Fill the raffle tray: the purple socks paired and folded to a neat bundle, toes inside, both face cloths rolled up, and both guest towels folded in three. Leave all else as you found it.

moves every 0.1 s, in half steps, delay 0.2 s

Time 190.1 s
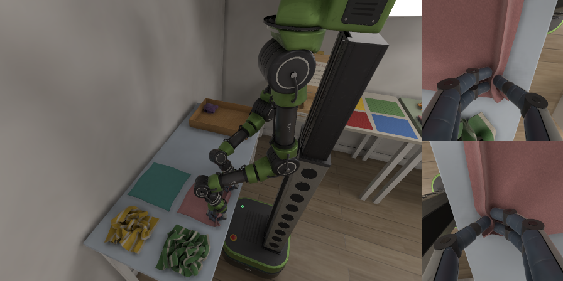C541 R521733416497600501407497537000t500489645i512505647m488507646e568640471 L503733373497600501593503463001t500509646i512491647m488490647e567641384

R466462516506500513500 L467460514506500513500
R462458516506500515500 L464456516506500513500
R460454519506500515500 L460454517506500515500
R454450521508500519500 L454450519506500519500
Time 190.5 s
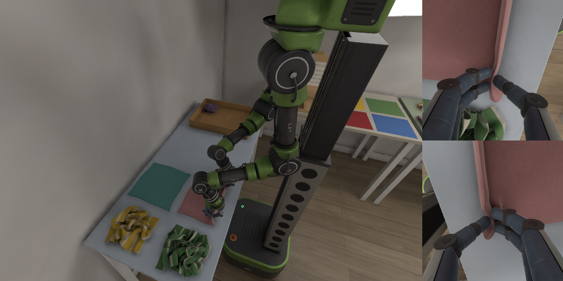C541 R515727419490599504408489537000t500490645i512506647m488507646e569641472 L497727376490599504592510463001t500508646i512491647m488490647e568641383

R448448524508500521500 L450448522508500521500
R443444527511500523500 L445444526509500523500
R439440529511500525500 L439440529509500525500
R435436532511500525500 L435436532509500525500
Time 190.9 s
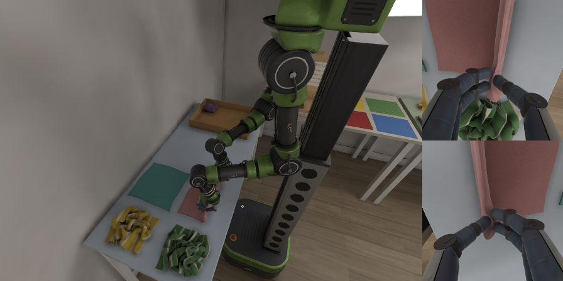C541 R506718423479597508410477536000t500490645i512506647m488507646e570641474 L488718379479597508590523464001t500508646i512490647m488490647e568641383

R435432534511500525500 L433432532511500525500
R435430534511500525500 L433430534511500525500
R439428533511500525500 L437428533511500525500
R444424537511500527500 L442424537509500527500m500513494
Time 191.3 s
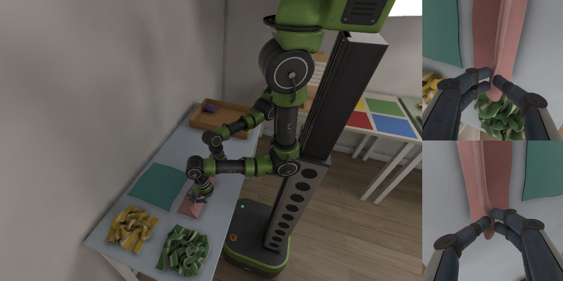C541 R494707428465593514414462534000t500490645i512506647m488507647e570641474 L477707385465593514586537466001t500508646i512490647m488490647e567641382

R449420544511500527500 L448420542511500527500
R456414557511500529500 L456414555511500529500
R466410568511500529500t500514493 L466412568511500529500
R479420577512502531500 L479420577512500531500
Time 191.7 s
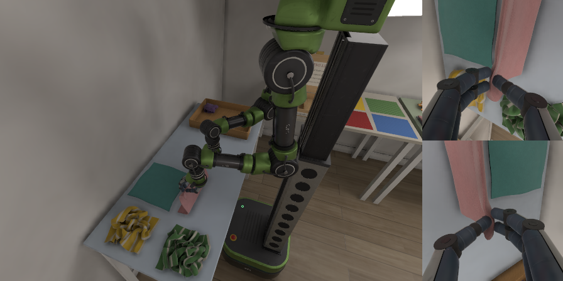C541 R484693436451585519421448532000t500490644i512506647m488507647e571642475 L466693392451585519579552468001t500508646i512490648m488490647e566641381

R493434581513502529500 L493434581511502529500
R512456583511500523500 L512456583509502523500
R526474586508500515500 L526474584506500515500
R539486592 L538486590505500507500
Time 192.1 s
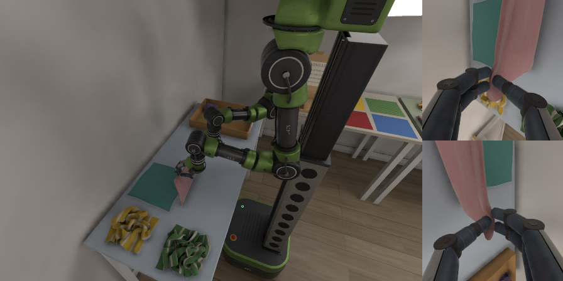C541 R481681449438575524431434528000t500490644i512506647m488507647e578643481 L464681406438575524569566472001t500507646i512490648m488490647e569641377

R546492599503502506500 L545492597505500506500
R550494607503502506500 L552494605
R555496608 L557496608502502504500
R557496608502500504500 L556498606502502504500
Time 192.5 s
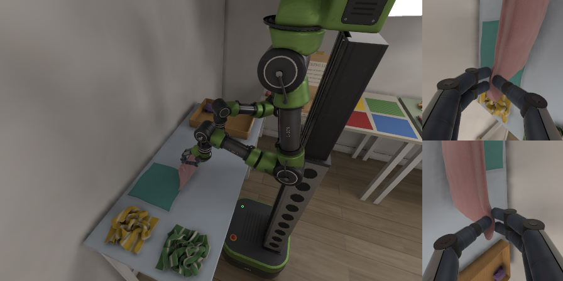C541 R488679466435572526433430527000t500491644i512506647m488507647e591643487 L470679422435572525567570473001t500507646i512490648m488490647e568640370

R556496602502500504500 L556500602
R553498595 L553502595
R550500585 L552502585500500500500
R551504575 L553506574
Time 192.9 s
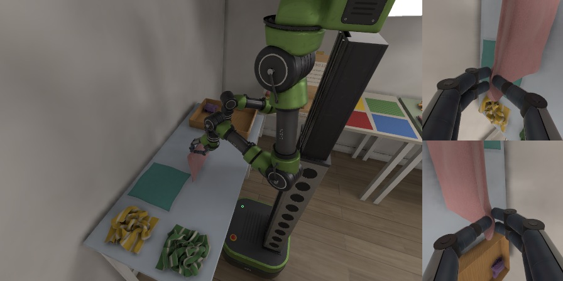C541 R497679483434570526435429527000t500491644i512506647m488507647e606641489 L479679440434570526565571474001t500507646i512490648m488490647e561641366

R552508569502502498500 L554508568500500498500
R555512562 L557514562500502496500
R555514556500500496500 L557516556
R549512545 L549516543498500496500
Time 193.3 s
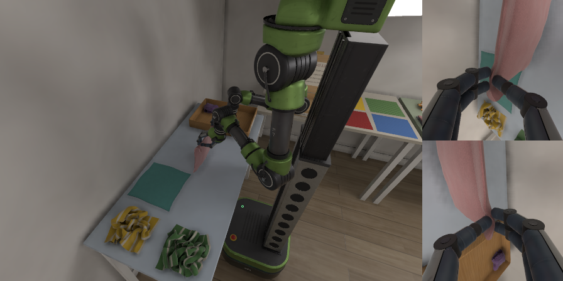C541 R506680496434571526434429527000t500491644i512506647m488507647e616639485 L488680453434571526566571474001t500507646i512490648m488490647e554642368

R540510534 L538514532498500496500
R524506519 L524510517
hold
hold
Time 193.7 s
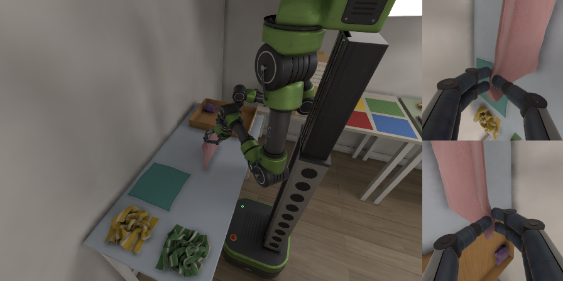C541 R513682502435572525433430527000t500491644i512506647m488507647e622636480 L495682459435572525567569473001t500507646i512490648m488490647e551643371

hold
hold
hold
hold
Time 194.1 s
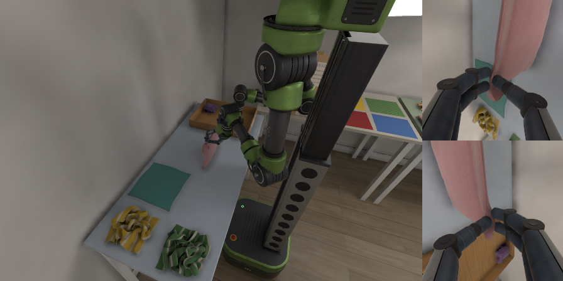C541 R513682503435572526433430527000t500491644i512506647m488507647e622636480 L496682459436572526567569473001t500507646i512490648m488490647e551643371

hold
hold
hold
hold
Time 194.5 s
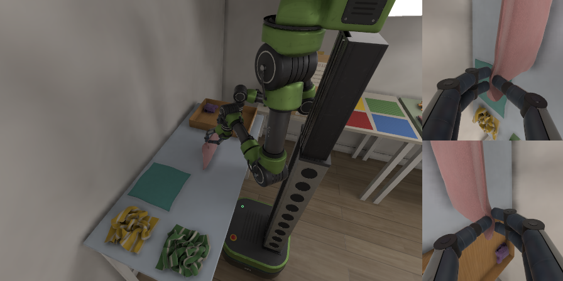C541 R513682503435572526433430527000t500491644i512506647m488507647e622636480 L496682459436572526567569473001t500507646i512490648m488490647e551643371

hold
hold
hold
hold
R496508502500500498500 L496506500
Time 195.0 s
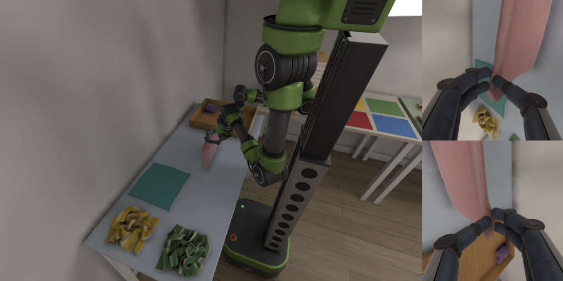C541 R513682503435572526433430527000t500491644i512506647m488507647e622636480 L496682459436572526567569473001t500507646i512490648m488490647e551643371

R489516505 L488516503500500498500
R477530509500500496500 L479528506500500496500
R469540512499500494500 L471538509500500496500
R465548514499500494500 L465548512500498496500
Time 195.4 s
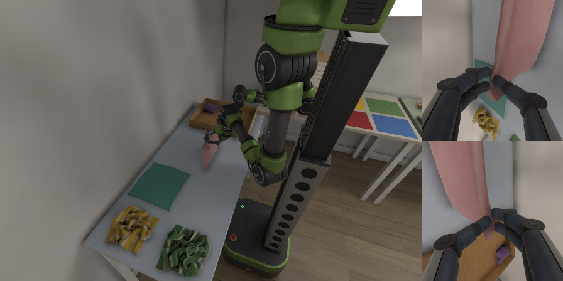C541 R512684503436572526433431527000t500491644i512506647m488507647e620637480 L495684460436573526567569473001t500507646i512490648m488490647e551643372

R462552516497500494500 L463552514500498496500
R460554517 L461554514500500496500
R460556517498500496500 L459556515498500496500
R460558517500500496500 L455558515498500496500
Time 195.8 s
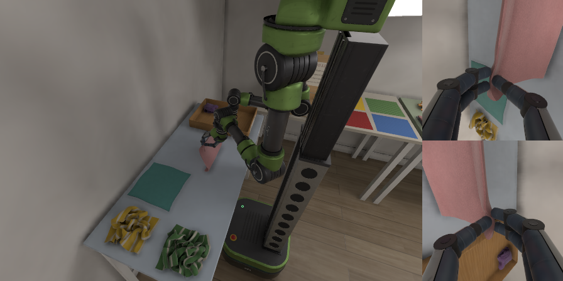C541 R506692506438575525430434528000t500491644i512506647m488507647e611640480 L489692462438575525569567473001t500507646i512490648m488490647e549643377

R458558517500502496500 L456558517
R456556517 L454558517500500498500
R454556517 L454556517
R454556517 L453556515
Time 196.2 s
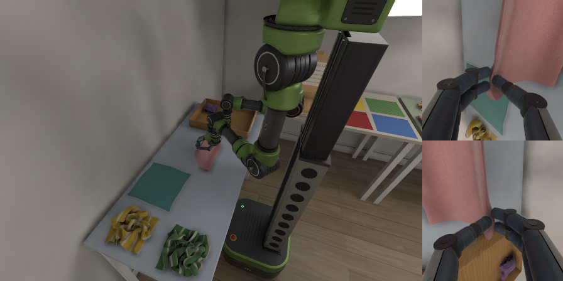C541 R498703509440576524429435528000t500490644i512506647m488507647e602642482 L481702465440576524571565472001t500507646i512490648m488490647e545643384

R454554519500498502500 L454556517500500502500
R454554519500498504500 L452554518502500504500
R452552520502500504500 L452552518
R452548520502500504500 L450548518502500504500
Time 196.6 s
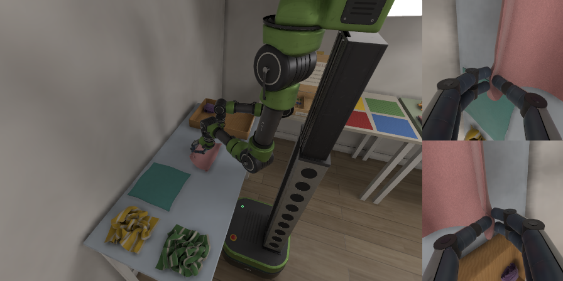C541 R490712512440576524429435528000t500490644i512506647m488507647e592643484 L473712469440576524571565472001t500507646i512490648m488490647e541643390

R450544520502500504500 L450544518
R446538522503500506500 L444540520503500506500
R442534523503500506500 L442536521503500508500
R442530523503500508500 L440532521503500510500
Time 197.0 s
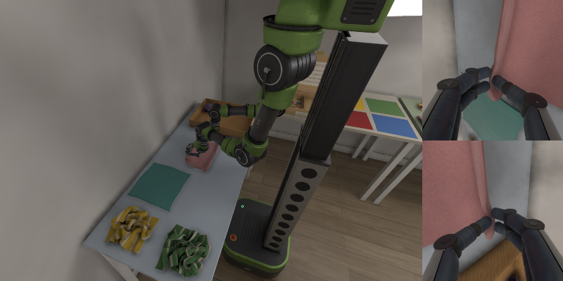C541 R481721516438575525431433528000t500491644i512506647m488507647e582643486 L464721472438575525570567473001t500507646i512490648m488490647e535641398

R446528522503500510500 L446528520503500510500
R462528516506500513500 L461526514506500513500
R481526508508500517500 L481526506506500517500
R502522500508500519500 L500522498506500519500
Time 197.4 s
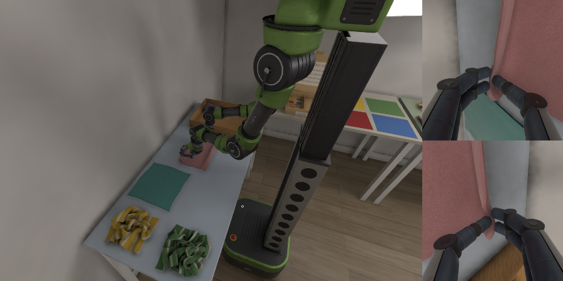C541 R471727520435571526434430526000t500491644i512506647m488507647e573642489 L454726476434571526566571474001t500507646i512490648m488490647e528639405

R517516492508500519500 L515516492506500519500
R525510489506500515500 L525510489506500515500
R529506489 L527506489505500511500
R525502489503500508500 L525504489
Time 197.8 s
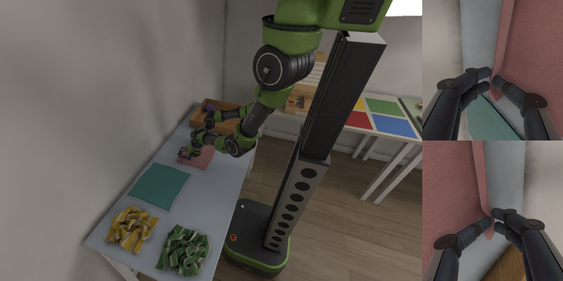C541 R470730520428563529442422523000t500491644i512506647m488507647e576643488 L453730476427563528558578477001t500507646i512489648m488490647e530640404

R521500492 L519502492502500504500
L513500492
L507500495
hold
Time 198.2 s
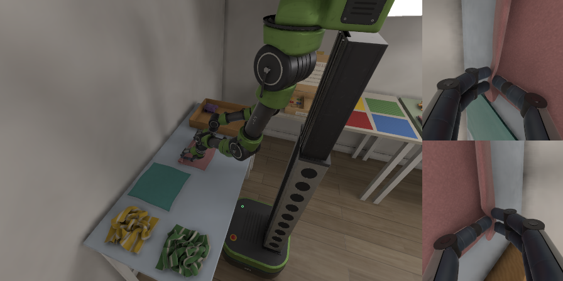C541 R474731518425559530445420522000t500491644i512506647m488507647e580643487 L457731475425559530555581478001t500507646i512489648m488490647e533641401

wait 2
L502498498
hold
R504498500499500494500t500512495i500488494m500489495 L502498498498500496500t500485492i500514494m500511495
R506498497494500483500t500502498i500499497m500499497 L504498498492500485500t500497496i500504496m500502497
R506496497489500471500t500489501i500513499m500512500 L506496497489500471500t500512499i500491498m500491499
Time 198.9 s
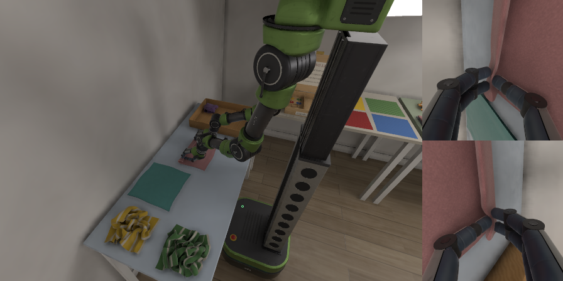C541 R475731518425559530445419522000t500491644i512506647m488507647e581643487 L457731475425559530555581479001t500507646i512489648m488490647e533641401

R506496497486500463500t500484502i500518500m500517500 L506496497486500461500t500518500i500486499m500486500
R504496498483500460500t500483502i500517500m500517500 L506496497485502459500t500519501i500485500m500486501
R506496497483500460500t500491501i500510500m500509500 L504496500485502459500t500510501i500491501m500492501
R506496497484500462500i500503500 L506496497486500461500i500497500
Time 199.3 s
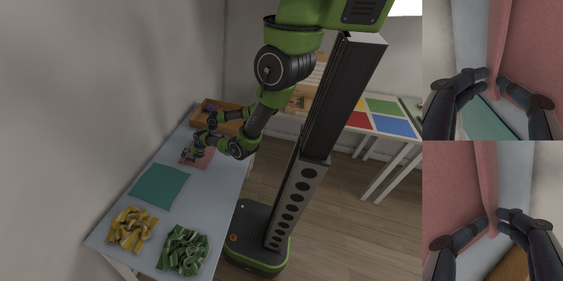C541 R476731518436572526433431527023t500479645i512519647m488519647e574643488 L458731474436572525567569473022t500520645i512481646m488480646e529639405

R507498495486500463500t500497500 L508496497486500463500t500503501
R506498495488500465500 L508496497486500465500
R506496497488500469500t500497500 L508496497486500467500
R506496497489500473500 L506498497489500471500t500502500
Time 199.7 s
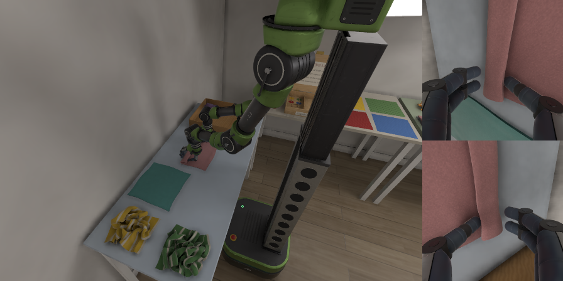C541 R477731517454587518419450532033t500474645i512525647m488525646e564641491 L459731474454587519581550468033t500526645i512475646m488475647e521636411

R508498497491500477500t500499500 L506498497491500477500
R507500495494500483500t500501500 L506498497494500485500t500499500
L506498495497500490500
hold
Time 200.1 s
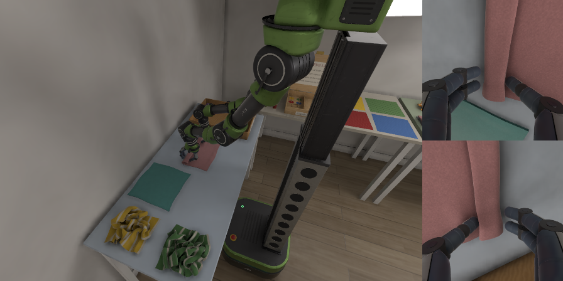C541 R478731517468594513413466535035t500472645i512525647m488525646e557638494 L461731474468594513587534465035t500528646i512475646m488475647e514631417

R502498498
hold
hold
hold
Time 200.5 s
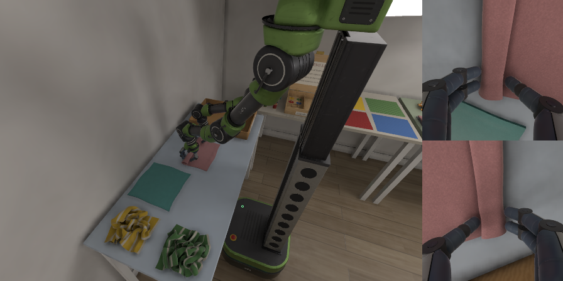C541 R479731517471595512412469535034t500474645i512525647m488525646e555638494 L461731473471595512588531465033t500526646i512475646m488475647e513630417

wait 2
R502496498
hold
L502498498
hold
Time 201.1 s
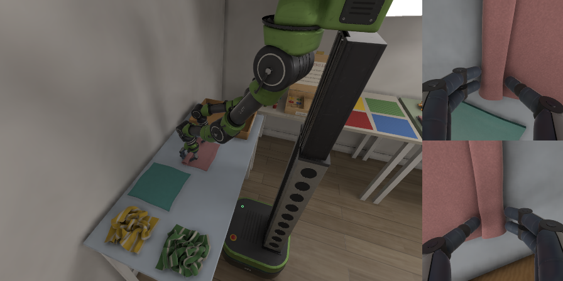C541 R478731517471595512412468535034t500474645i512525647m488525646e556638494 L461731473471595512588531465033t500526646i512475646m488475647e513630417

hold
R502500498 L502498496
R503500494 L503498494 B501499500
R505498489 L505498489 B502498500
R507498487 L507498487 B504496500
R508498485 L508498485 B505495500
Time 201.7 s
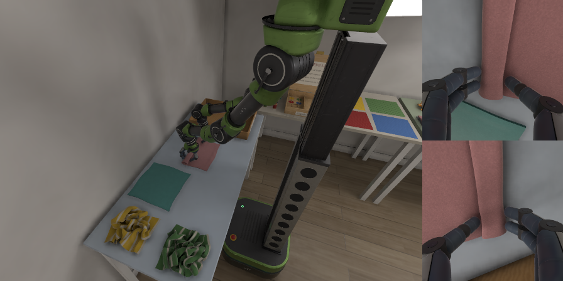C541 R478731516471595512412468535034t500474645i512525647m488525646e556638494 L461731473471595512588531465033t500526646i512475646m488475647e514631417

R508500481 L510500481 B507494500
R509498477 L511500477 B508493499
R511498473 L513498472 B509492499
R514500468 L514498468 B509491500
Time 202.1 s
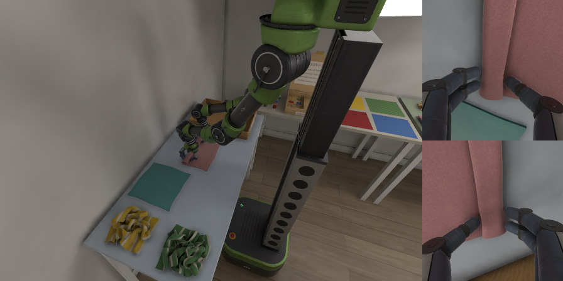C541 R478731517471595512412468535034t500474645i512525647m488525646e556639497 L461731474471595512588531465033t500526646i512475646m488475647e515633417

R516498466 L516498466 B510491500
R518498464 L518498462 B511490499
R518498462 L518500462 B511489499
R518500462 L516500462 B511489500
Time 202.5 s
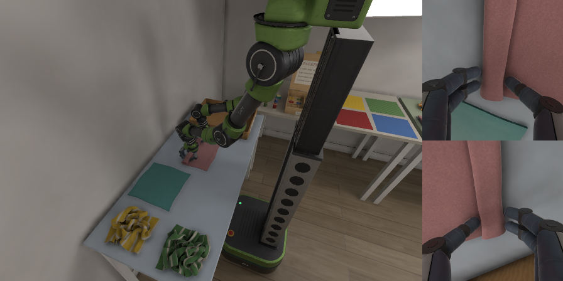C541 R478731517471595512412468535034t500474645i512525647m488525646e557640500 L461731474471595512588531465033t500526646i512475646m488475647e517637417

R516500462498498500500 L518500462 B511489500
R518500462 L520498460 B512489499
R518498462 L518498460 B512490499
R516498462500500500500 L516498462 B511490500
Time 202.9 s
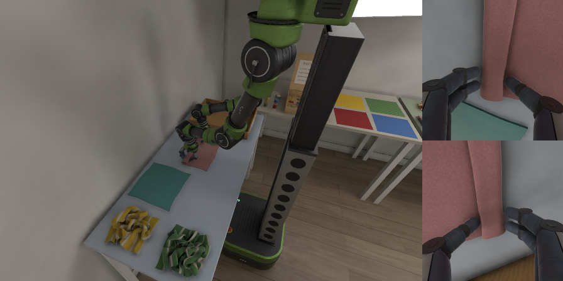C541 R478731517471595512412469535034t500474645i512525647m488525646e558641504 L461731474471595512588531464033t500526646i512475646m488475647e519639418

R516500462 L516500462 B510490500
R514498464 L516500466 B509491499
R514498468 L515498470 B509492499
R515498472 L515498472498498500500 B508493500
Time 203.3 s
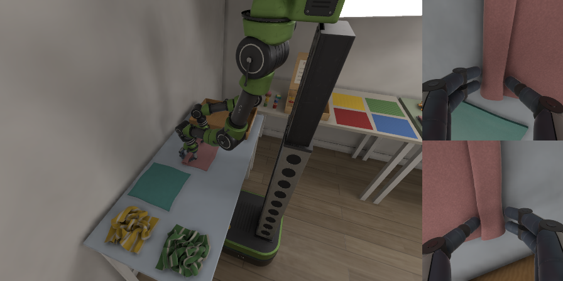C541 R477731517471595512412469535034t500474645i512525647m488525646e559642508 L460731473471595512588531464033t500526646i512475646m488475647e520641418

R511498477 L511498475 B507494500
R510500479 L510500479 B506494500
R508498483 L508500483 B504495500
R507498487 L507498489 B503497500
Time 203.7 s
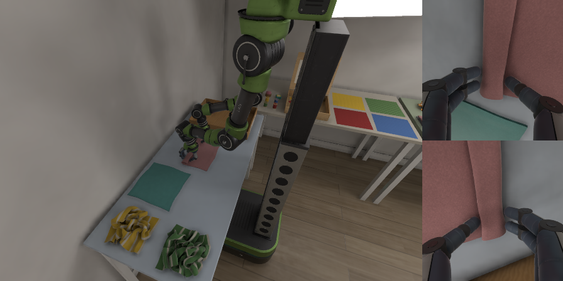C541 R477731516471595512412469535034t500474645i512525647m488525646e559642511 L460731473471595511588531465033t500526646i512475646m488475647e521642419

L507498491
hold
hold
R502500498
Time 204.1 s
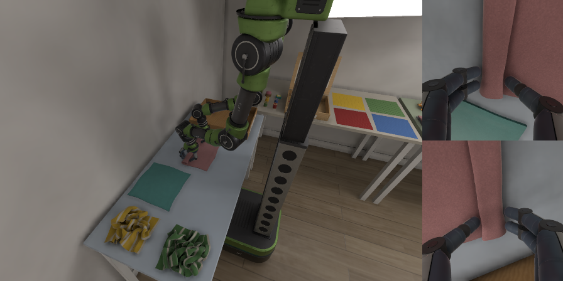C541 R478731516471595512412469535034t500474645i512525647m488525646e559642512 L461731472471595511588531465033t500526646i512475646m488475647e522642419

L500500500
hold
hold
hold
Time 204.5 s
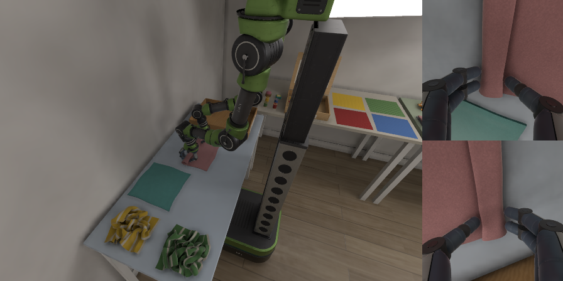C541 R478731516471595512412469535034t500474645i512525647m488525646e559642512 L460731472471595511588531465033t500526646i512475646m488475647e522642419

hold
R502492502497500492500i500501500 L504492502497500492500t500501500
R504484502492500483500 L504486504494500485500
R502478504491500477500 L503480506491500477500
R500480502491500475500 L500480504491500475500
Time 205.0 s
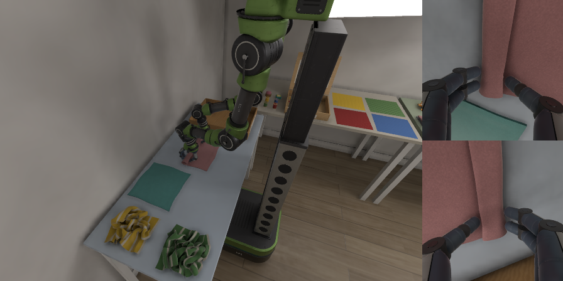C541 R478731516473596511411471535034t500474645i512525647m488525646e557642512 L461730472473596510589529464034t500526646i512475646m488475647e521642420

R493484505491500475500 L493482505491500475500
R485490506489500475500 L487488506491500477500
R483498506492500479500 L485498506492500479500
R487506506494500485500 L486508504492500483500
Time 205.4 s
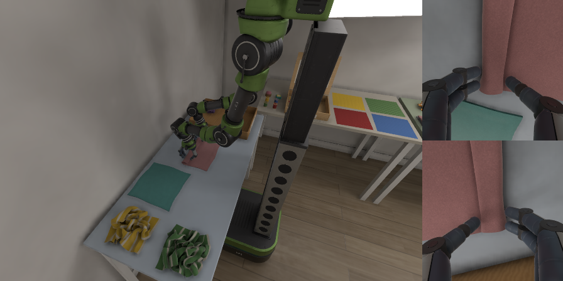C541 R478728516487599505408486537035t500474645i512526647m488525646e548640514 L460728473487599505592514463034t500527646i512475646m488475647e513640426

R491512505494500487500 L488512503494500487500
R494514503495500489500 L492514503495500489500
R496512500497500490500 L496512502497500490500
R498512500497500490500 L498512502497500490500
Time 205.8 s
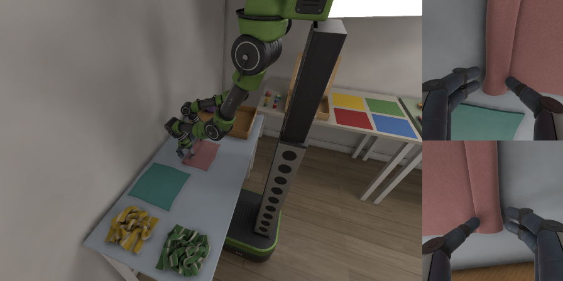C541 R475729517497600501407497537035t500474645i512526647m488525646e537636515 L458729474497600501593503463034t500527646i512475646m488475647e504636432

R500512500497500492500 L500512500497500492500
R500512500497500492500 L500512500497500492500
R500512500497500492500 L502512500497500492500
R502510500497500492500 L502510500497500492500
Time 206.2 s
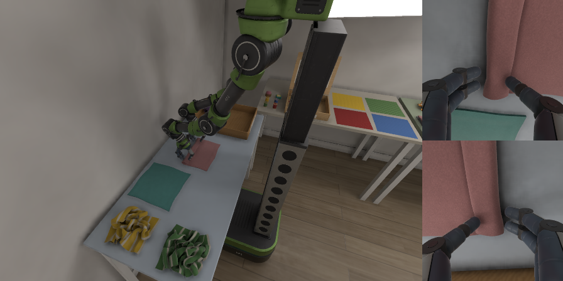C541 R475732518503600499407503537035t500474645i512526647m488525646e530632516 L458732474503600499593497463034t500527646i512475646m488475647e498632436

hold
hold
hold
hold
